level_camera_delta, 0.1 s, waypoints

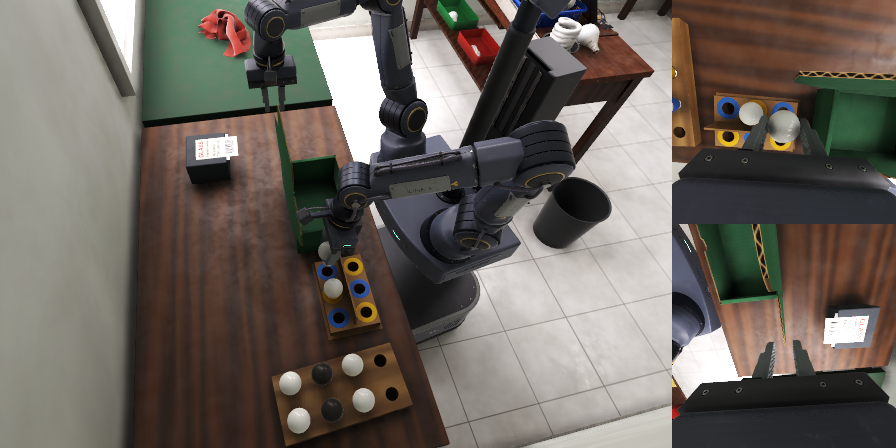R -119 704 821, 1 100 0, -98 1 -22, 25. L 22 819 476, -20 98 -6, -23 1 97, 44. Camera 944, 4 83 56, 100 -5 0

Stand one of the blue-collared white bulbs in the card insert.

R500500500499500500500 L500528500501501500498
